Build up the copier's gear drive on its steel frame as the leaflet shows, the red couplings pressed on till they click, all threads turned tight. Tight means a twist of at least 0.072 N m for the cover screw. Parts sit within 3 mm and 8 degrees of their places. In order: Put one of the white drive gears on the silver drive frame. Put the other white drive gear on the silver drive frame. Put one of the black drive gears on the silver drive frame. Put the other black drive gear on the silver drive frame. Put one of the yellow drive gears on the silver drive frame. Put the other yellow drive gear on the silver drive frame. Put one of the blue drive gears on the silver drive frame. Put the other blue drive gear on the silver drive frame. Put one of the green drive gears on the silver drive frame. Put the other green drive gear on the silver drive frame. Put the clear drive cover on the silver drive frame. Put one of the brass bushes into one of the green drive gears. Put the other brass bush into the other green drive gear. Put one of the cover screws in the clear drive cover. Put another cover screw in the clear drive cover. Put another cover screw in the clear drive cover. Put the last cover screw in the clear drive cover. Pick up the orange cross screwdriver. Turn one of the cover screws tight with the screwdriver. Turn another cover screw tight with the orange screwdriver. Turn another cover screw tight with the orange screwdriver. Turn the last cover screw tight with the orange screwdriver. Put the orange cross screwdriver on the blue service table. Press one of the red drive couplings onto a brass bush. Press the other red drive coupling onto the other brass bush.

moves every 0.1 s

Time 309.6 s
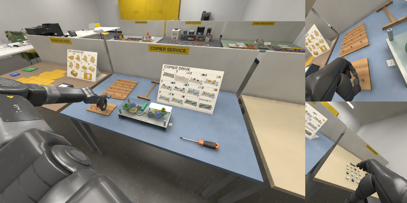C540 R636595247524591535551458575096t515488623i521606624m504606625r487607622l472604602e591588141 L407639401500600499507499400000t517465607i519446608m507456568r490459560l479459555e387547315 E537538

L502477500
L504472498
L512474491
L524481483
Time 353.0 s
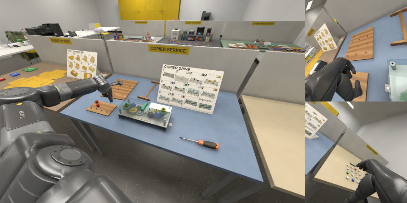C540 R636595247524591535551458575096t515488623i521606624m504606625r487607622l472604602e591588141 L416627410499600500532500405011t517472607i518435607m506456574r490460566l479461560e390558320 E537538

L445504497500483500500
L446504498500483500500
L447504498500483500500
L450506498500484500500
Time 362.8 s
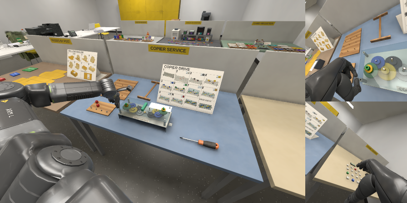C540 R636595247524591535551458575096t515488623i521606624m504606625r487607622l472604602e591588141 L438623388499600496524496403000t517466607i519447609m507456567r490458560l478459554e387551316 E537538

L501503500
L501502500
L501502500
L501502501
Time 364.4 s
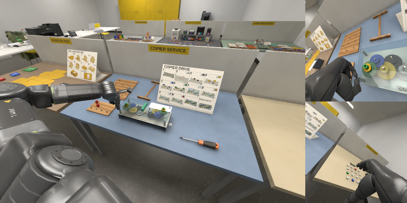C540 R636595247524591535551458575096t515488623i521606624m504606625r487607622l472604602e591588141 L438626388499600496524496403000t517465607i519447609m507456567r490458560l478459554e387552316 E537538

L501501501
L501499500
hold
hold
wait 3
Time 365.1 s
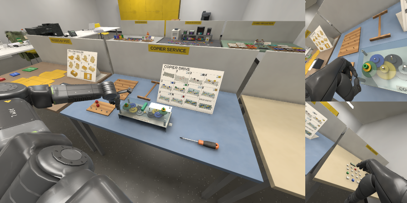C540 R636595247524591535551458575096t515488623i521606624m504606625r487607622l472604602e591588141 L438626388499600496524496403000t517465607i519446609m507456567r490458560l478459554e387552316 E537538

L501500501500508500500
L502500501501516500500
L502500501501519500500
L501499501500518500500t501498499i501503498m500500501r500500501
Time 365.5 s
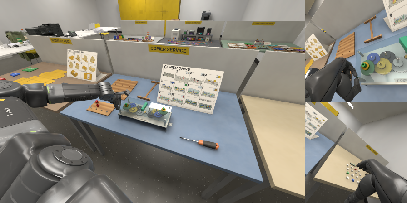C540 R636595247524591535551457575096t515488623i521606624m504606625r487607622l472604602e591588141 L438626388498600497504497400000t517465607i519446609m507456567r490458560l478459554e386549315 E537538

L501499501500512500500t500499500i500501499r500500501
Lt500501500i500499500m500500499r500500499
Lt499501500m500500499r500500499
Lt500502500i500497501
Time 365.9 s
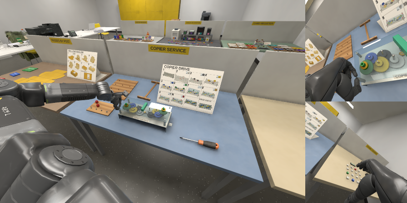C540 R636595247524591535551458575096t515488623i521606624m504606625r487607622l472604602e591588141 L438626388498600497496497400000t517466607i519445609m507456567r490458560l478459554e386547313 E537538

Lt500505500i499493499m500500502r500500502l500500501
Lt500507501i499490499m500500505r500502503l501501503
L501500501t500504500i499493499m499500506r500502503l501502503
Lt500500499r500501503l501501503
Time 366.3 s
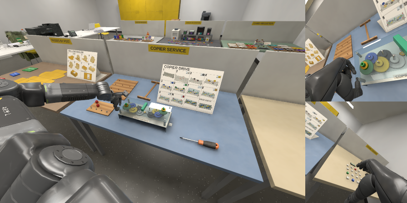C540 R636595247524591535551458575096t515488623i521606624m504606625r487607622l472604602e591588141 L438626388498600497496497400011t517472607i518436608m506457572r490460563l479461557e386547314 E537538

Lt500498499m500500503
Lt500499500i500499500r500500502
L501499500m500500501r500500502l500500501
L501497500t500501500
L501493500
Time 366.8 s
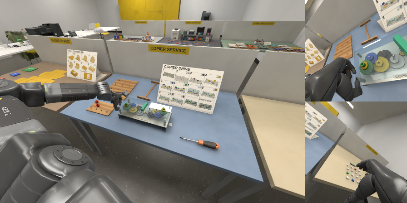C540 R636595247524591535551458575096t515488623i521606624m504606625r487607622l472604602e591588141 L438626388498600497496497400010t517471607i518435608m506457574r490460566l478461559e386547313 E537538

L501490501
L501489501
L501491501
hold
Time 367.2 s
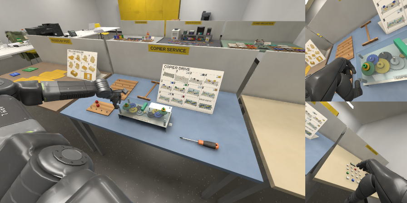C540 R636595247524591535551458575096t515488623i521606624m504606625r487607622l472604602e591588141 L438622388498600497496497400011t517471606i518435608m506457574r490460566l478461559e385546313 E537538

hold
hold
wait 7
L498496501
L493494503500499500500
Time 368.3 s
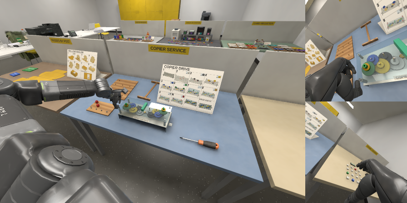C540 R636595247524591535551458575096t515488623i521606624m504606625r487607622l472604602e591588141 L438621388498600497496497400011t517471606i518435608m506457574r490460566l478461559e385545312 E537538

L478498510500496500500
L462505515500494500500
L453509519501493500500
L452510519501492500500
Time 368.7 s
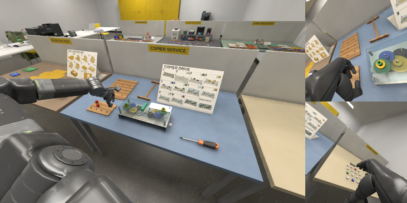C540 R636595247524591535551457575096t515488623i521606624m504606625r487607622l472604602e591588141 L424623393498600497503497400011t517471606i518435608m506457574r490460566l478461559e384543311 E537538

L452510519501492500500
L451510519501492500500
L452509519501492500500
L452509519501492500500
